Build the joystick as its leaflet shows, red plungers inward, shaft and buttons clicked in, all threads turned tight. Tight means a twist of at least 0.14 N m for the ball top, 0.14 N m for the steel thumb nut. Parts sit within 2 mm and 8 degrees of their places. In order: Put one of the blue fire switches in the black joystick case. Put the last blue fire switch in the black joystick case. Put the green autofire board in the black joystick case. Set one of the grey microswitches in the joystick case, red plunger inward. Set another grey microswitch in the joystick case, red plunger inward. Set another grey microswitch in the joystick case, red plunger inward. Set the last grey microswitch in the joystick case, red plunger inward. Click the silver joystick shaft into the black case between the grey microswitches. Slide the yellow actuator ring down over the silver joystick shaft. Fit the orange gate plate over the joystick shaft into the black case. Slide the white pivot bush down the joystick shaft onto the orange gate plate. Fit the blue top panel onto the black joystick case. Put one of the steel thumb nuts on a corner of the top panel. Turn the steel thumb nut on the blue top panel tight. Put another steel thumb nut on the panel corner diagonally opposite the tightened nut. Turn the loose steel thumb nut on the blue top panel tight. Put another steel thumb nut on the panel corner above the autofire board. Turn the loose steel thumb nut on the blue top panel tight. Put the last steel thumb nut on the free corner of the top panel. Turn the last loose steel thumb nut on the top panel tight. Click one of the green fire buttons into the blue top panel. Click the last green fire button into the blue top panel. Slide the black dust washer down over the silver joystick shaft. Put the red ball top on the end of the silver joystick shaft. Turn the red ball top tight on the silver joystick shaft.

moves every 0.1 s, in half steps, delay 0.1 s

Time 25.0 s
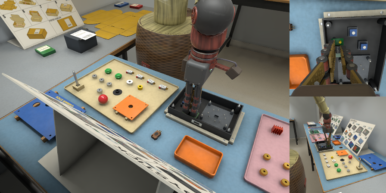C542 R533603352500600501556499583011e530454421

R500506502
R501506502
hold
hold
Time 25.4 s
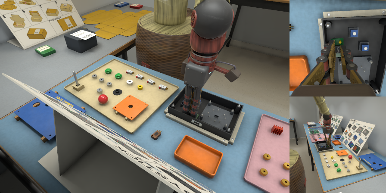C542 R534605352500600501556499583011e530455420

R499498504
hold
R499498504498500500510
R499498504500500500507
hold
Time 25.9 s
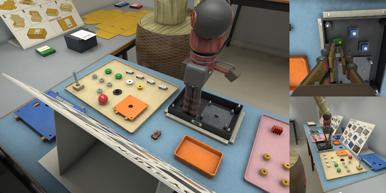C542 R533605352500600500556500583011e530455420

hold
hold
hold
hold
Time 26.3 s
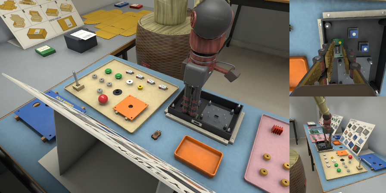C542 R533605352500600501556499583018e530455420

hold
R499474504498496500500
R498452508498488501500
R491440520500460502500
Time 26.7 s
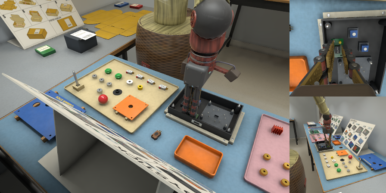C542 R533604352500600501555499583018e530454421

R483448535501428502510
R478462540503410503500
R477478542503406503500
R479490542506404501500
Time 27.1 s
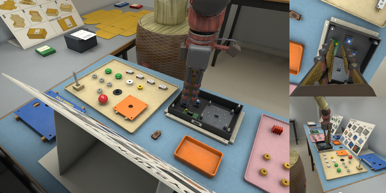C542 R530593359498600500507500600018e529446431

R479492542506404501500
R477494542506406501500
R477496544504406501500
R477498544506404501500
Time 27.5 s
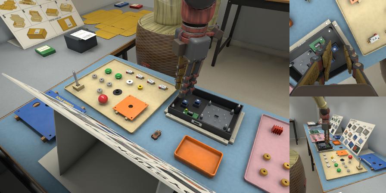C542 R526592366497600502450497587028e527444435

R477496542506404501500
R479496542506404501500
R477498542506406499500
R479500544508406500500
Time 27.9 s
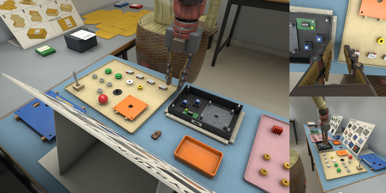C542 R521592374495600503407494536028e526442439

R477500542508404500500
R477504542508404500500
R477510544508406500500
R479522544508406500500
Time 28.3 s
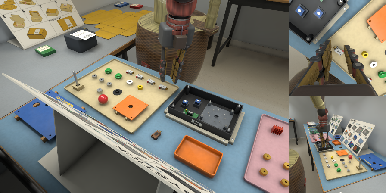C542 R517593382494600504405495470028e525440443

R480534540508410500500
R485546529506434499500
R492548517504462499500
R498532508502484500500
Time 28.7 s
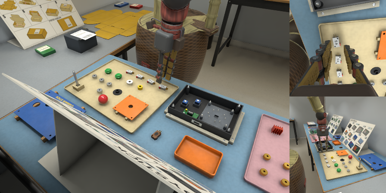C542 R513600390492600505438499421028e523442441

hold
hold
hold
R499506504
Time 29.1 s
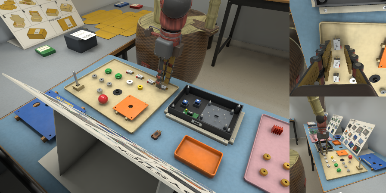C542 R513605390491599506444500417028e523444438

R500518502
R500516502
R500506502
hold
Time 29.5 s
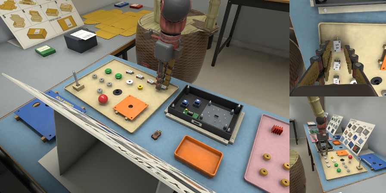C542 R512607390491599506444500417028e523446436

R501498504
hold
R500498502500500500482
hold
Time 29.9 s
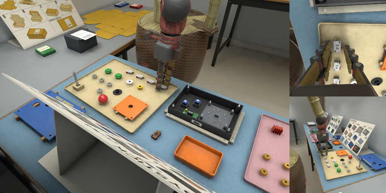C542 R513608390491599506444500417028e523446436

hold
hold
hold
hold
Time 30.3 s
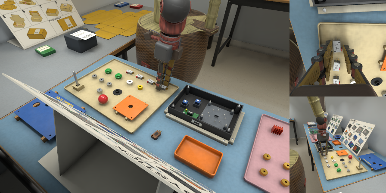C542 R512608390491599506444500417021e523446436

hold
hold
hold
hold
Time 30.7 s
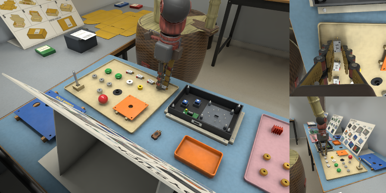C542 R512608390491599506444500417018e523446436

hold
hold
R504474501
R509448496
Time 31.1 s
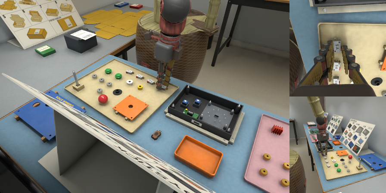C542 R512608390491599506444500417017e523446436

R532426479
R555426460
R579442439
R592466426
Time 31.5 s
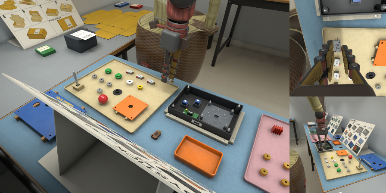C542 R518595386491599505444499417017e526440443

R600486422
R602496422
R601502424
R598510427
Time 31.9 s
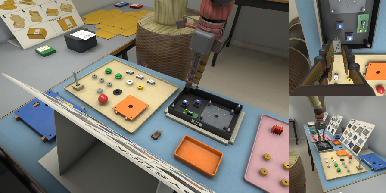C542 R538591370490599506444499417017e534443435

R586526437
R568540449
R540544471
R517536488
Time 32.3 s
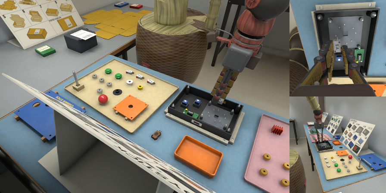C542 R555596357490599506444500417017e543451423

R504524499
R501512502
R501506502
hold
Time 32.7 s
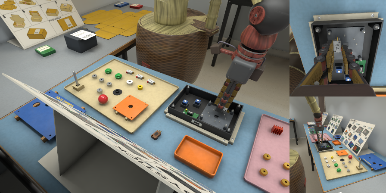C542 R557602355491599506444500417017e545455419

hold
hold
hold
R500498502
R500502502
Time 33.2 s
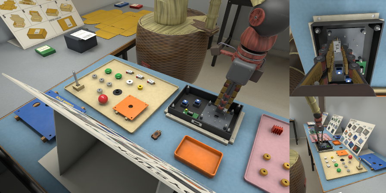C542 R558603355491599506444500417017e545455419

R500506502
R500508502
R500508502
hold
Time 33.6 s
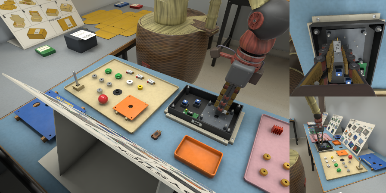C542 R557605354491599506444500417017e545456418

hold
hold
R500498502498500500510
R500498502498500500505
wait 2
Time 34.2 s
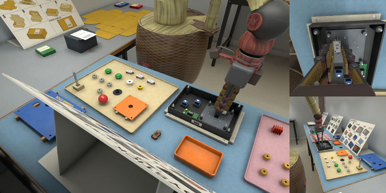C542 R557605354491599505444499417020e545457418

R501496504
hold
hold
hold
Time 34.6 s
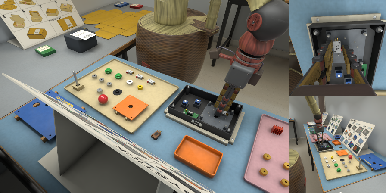C542 R558605354491599505444499417022e545457418

hold
R497476503
R492452508
R469436527500502500500
